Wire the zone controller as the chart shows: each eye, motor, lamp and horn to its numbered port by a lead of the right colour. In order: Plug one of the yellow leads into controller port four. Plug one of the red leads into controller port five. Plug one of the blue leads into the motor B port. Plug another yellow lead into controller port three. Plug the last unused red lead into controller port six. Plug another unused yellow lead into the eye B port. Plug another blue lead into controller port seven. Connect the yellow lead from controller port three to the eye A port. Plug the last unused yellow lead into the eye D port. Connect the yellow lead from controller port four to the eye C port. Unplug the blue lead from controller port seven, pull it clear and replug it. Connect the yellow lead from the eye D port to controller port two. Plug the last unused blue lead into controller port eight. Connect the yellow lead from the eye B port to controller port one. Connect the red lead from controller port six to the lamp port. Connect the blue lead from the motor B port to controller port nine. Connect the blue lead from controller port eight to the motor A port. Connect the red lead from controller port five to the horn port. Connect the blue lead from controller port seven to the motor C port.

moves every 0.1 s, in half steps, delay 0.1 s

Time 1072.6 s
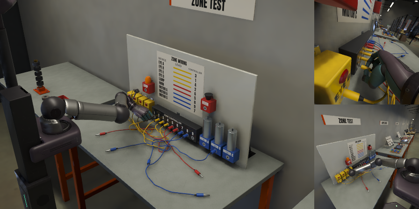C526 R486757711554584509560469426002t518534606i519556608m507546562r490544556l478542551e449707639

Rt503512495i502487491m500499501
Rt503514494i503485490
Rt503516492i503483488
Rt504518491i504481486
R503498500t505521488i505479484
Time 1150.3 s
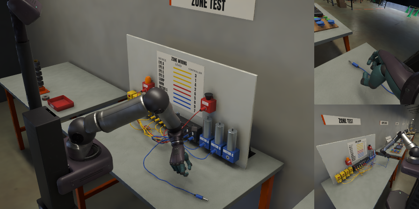C526 R534749558543588482461500408014t517526606i517567608m506543574r490540566l479539559e500644536

R491554471
hold
hold
R499500499
hold
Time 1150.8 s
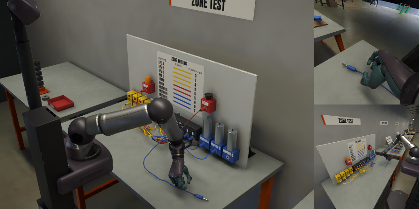C526 R532758553542588478455500411014t517526606i517567608m506543574r490540566l479539559e502649535

hold
R519508490500506500500
R540520479501510501500
R556532473501514501500
R558538471501514501500
R548540476501512499500
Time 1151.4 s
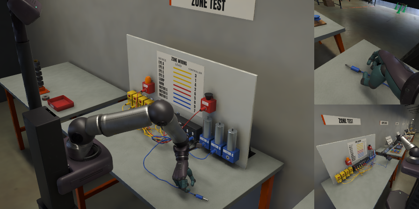C526 R539762550540588477450500413014t517526606i517567608m506543574r490540566l479539559e504654535

R534542482501510499500
R518538489
R507530495
R501518499
hold
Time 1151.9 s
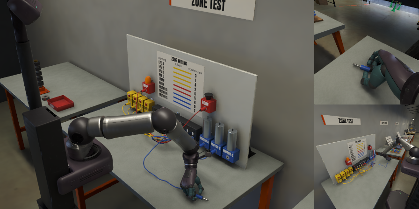C526 R545770547539589475445500416014t517526606i517567608m506543574r490540566l479539559e506661535

hold
Rt500505500i500495500
R497502500
hold
Ri500495500
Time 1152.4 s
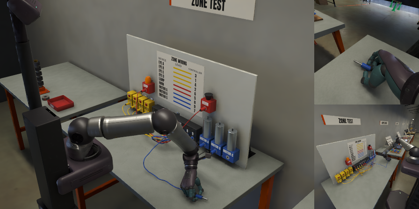C526 R545770547539588475445500416008t517530606i518563608m506543574r490540566l479539559e506661535

Rt500501500
Rt500502500i501495500
Rt500499500i500499500
Rt500504498i501496498m500500499r500500499l500500499
Rt500508496i501492496m500500497r500500497l500500497
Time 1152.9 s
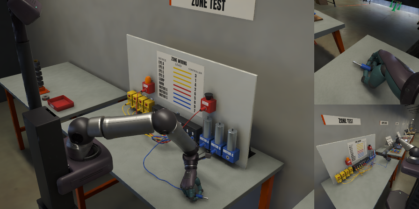C526 R545770547539588475445500416005t518531606i518559608m506543574r490540566l479539559e506661535

Rt501510496i502490496l501500497
Rt501509496m500500497r500500497
Rt501509496m500500497r500500497l501501498
Rt501510496i501490495m500500497r500500497l501500498
R499502499m500500497r500500497l500500498
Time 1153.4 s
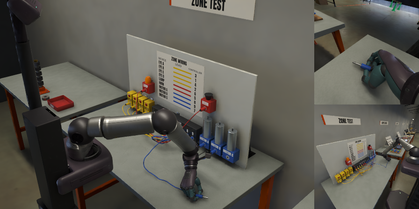C526 R545770547539588475445500416002t518534605i519558607m507543569r490540561l479540555e506661536

Rm500500497r500500497l500500498
hold
Rm500500497r500501498l500501498
hold
hold
R499480501500498500500t501515492i503485492m500501499r499502499l500501499
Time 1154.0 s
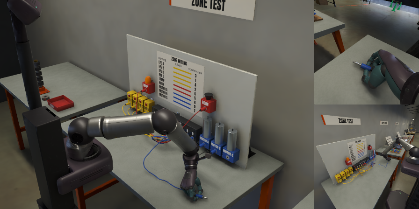C526 R545770547539588475445500416002t518534606i518558607m507543564r491541557l479541552e506661536

R500456506500494500500t502521487i504480487
R509426516504478498500t502520489i504481488
R519410533510460498500t502515492i503485491m500501499r500501499l500501499e475422480
R532408555514442499500t502510496i502489494m500501498r500501498
R542416573516432501500t502509496i502490495m500501499
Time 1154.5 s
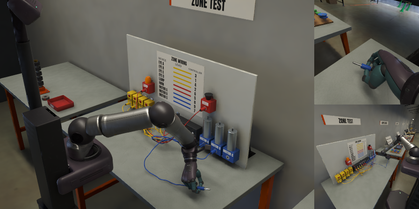C526 R548757552543589487462505407002t517534605i519558608m507545562r490543556l478542551e502649533

R550432585516426503500
R556446590516424503500m500500501
R559464593516422506500
R561478594516422506500t502512494i502487492r500500501
R562496598515422508500t502514493i502485491e506520487
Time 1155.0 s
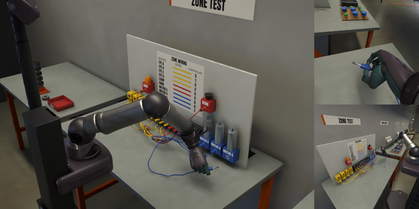C526 R560747572538590520515515402003t518534606i518558608m507545562r490543555l478542550e498641531

R567512600513422509500t502516491i503484489
R564532597512426511500t502518490i504482488
R562546587510434509500t503520488i504480486
R551556569507452507500t503521488
R538556547504468504500i504480486
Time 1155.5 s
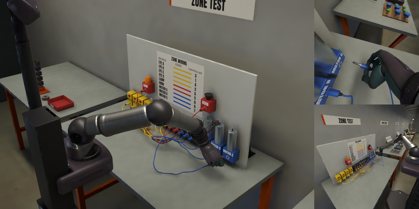C526 R572753592515590541558525422002t518535605i519558607m507545562r490543556l478542550e503652532

R521542527
hold
R500508503t503519490i504481488
Rt502515493i503485491m500500499r500501499
R499500499t502510496i502489494r500501498l500500499
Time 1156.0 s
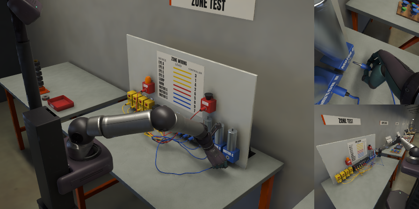C526 R575759596512590542563526427002t518534606i518558607m507545562r490543556l478542550e505657534

Rt502509496i502490494r500501499
Rl500499500
Rm500500501r500500501
R497500500
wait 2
R497498500
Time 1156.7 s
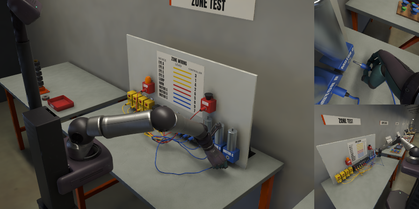C526 R575759596512590542563526427003t518534606i518558608m507545562r490544556l478542550e505657534

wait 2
R500496503
R502494507499498501500
R505494510
R505496510
R506498508
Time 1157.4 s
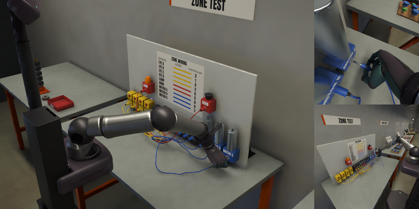C526 R576759597511590542563526427003t518534606i518558608m507545562r490544556l478542550e505658535

R506498508
R507498507
R506496505
R506496505
R507494504
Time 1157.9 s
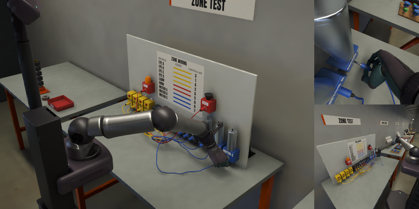C526 R577758599511590542563527427003t519534606i518558608m507545562r490544556l478542550e505659536

R504494504
R503494503
hold
hold
hold
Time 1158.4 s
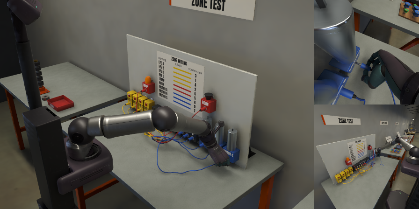C526 R578758599511590542563526427003t519534606i518558608m507545562r490544556l478542550e506659537

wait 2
R500498500t500509496l501500501
Ri502489494
R502498504
R505496507
R509496511
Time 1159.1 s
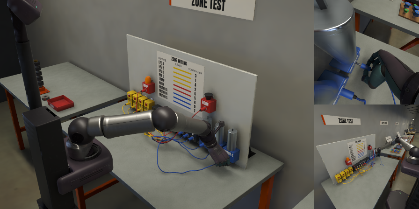C526 R579758599511590542563526427003t518534606i518558608m507545562r490544556l478542551e506659537

R511496515t501512494i503487492
R511496518t502514493i503485491
R512498516t502516491i504483489
R512496516t502518490i504482488
R514496520t503520489i504480486
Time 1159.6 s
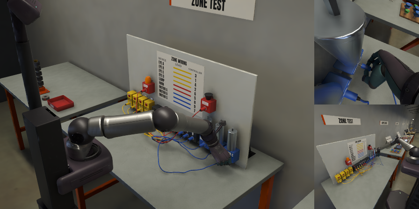C526 R581758601511590542563526427002t516534605i518558607m507545562r490544556l478542551e506661540

R515494522t504520489i505479486
R517494523
R511496518
hold
hold
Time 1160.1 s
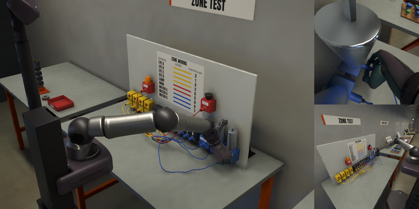C526 R583758603511590542563526427002t516535605i518558607m507545562r490544556l478542551e507663542

hold
R498494506
R493494502t504515492i504484490
R492494500t501505498i501494497
Rt499499500i500501500
Rt499497500i500502500
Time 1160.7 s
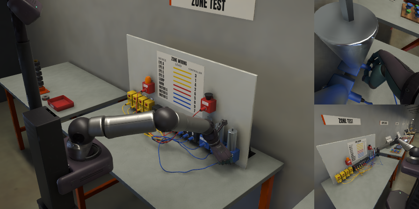C526 R583758603511590542563526427004t517534606i518560608m507545562r490544556l478542551e507662541

Rt499496501i500502499
Rt500497500
Rt500500499
Rt500501499
R496496499i500498500
Ri500498499
R494492498t499494500i499505499m500499502r500499502l500499501
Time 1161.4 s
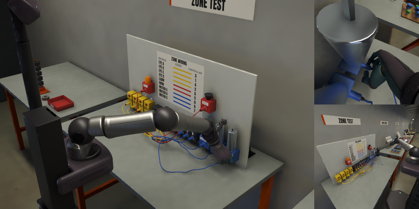C526 R582757603511590542563527427008t516531605i518563608m507545562r490544556l478542551e506661541

R484478488t498482505i497519503m500498507r500499503l500499504
R470460476t497481510i497523508m500498507r500498506l500499503
R451448456t498486508i498515507m500499507r500499503l501499505
R433442440i500504504m500500505r500497504l500500503e468430431
R417444428t500497502r500498504l500500503e459424420
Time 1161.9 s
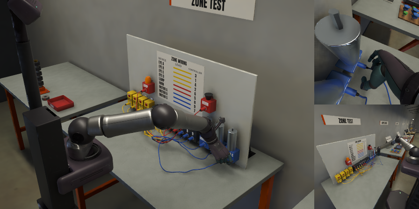C526 R577751599511590542563526427038t513511614i515586615m507543571r490542561l478540556e503652533

R408448420m500501502
R403452416t502500500l500500502
R402454415t502500500r500501501l501500501
R402454418
R405456421r500500501l501499501e425430436
